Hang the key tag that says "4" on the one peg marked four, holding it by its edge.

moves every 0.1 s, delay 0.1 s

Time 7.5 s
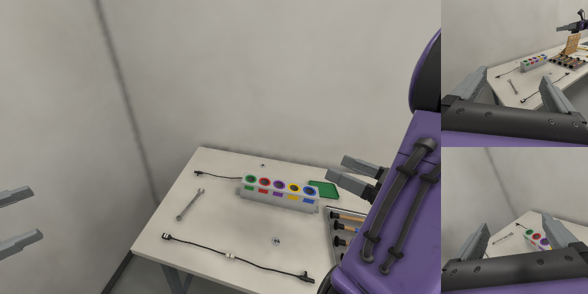C535 R569577336433507574574517565094e552509285 L409580307576507565561525425094e382545195 E465536

E367510
E393508
E430505
hold
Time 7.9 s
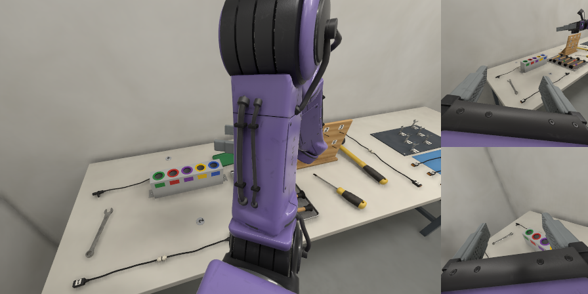C538 R492576357403507522523517596094e508508305 L379579239524507597594525475094e423543133 E429538

hold
hold
hold
hold
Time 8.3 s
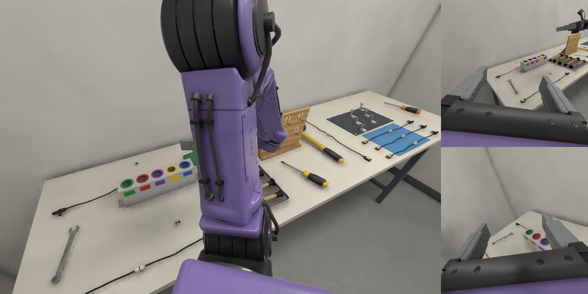C539 R476576355401507509510517598094e499508305 L379579224512507599596525487094e435543124 E422539

hold
R491505506500501499496e488503505
R481510513500502497492e475507510
R467519522499503494500e463511513
R458524529498505492496e458513511
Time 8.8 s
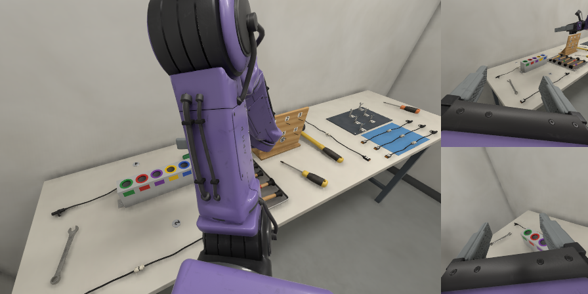C539 R473577357401508510511517598086e494509307 L379578224511507599596525487094e435543124 E422539

R453529533498506490500e455516508
R452531534498507488497e453519504
R453532534499507487500e452522500
R453533534499508487496e458521497
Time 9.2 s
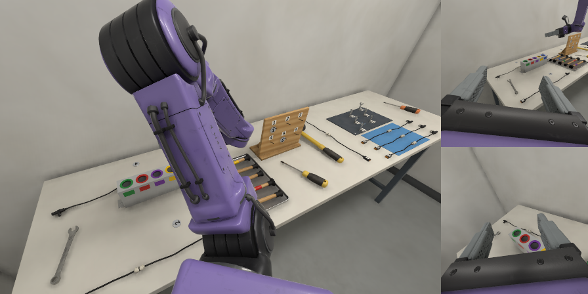C539 R455588369404522516520518596079e480514311 L379579224511507599596525487094e436543124 E422539

R453534534499509487500e468518497
R454535533498510486496e474516497
R455536533498510486500e476516498
R456537532498509485496e474519499
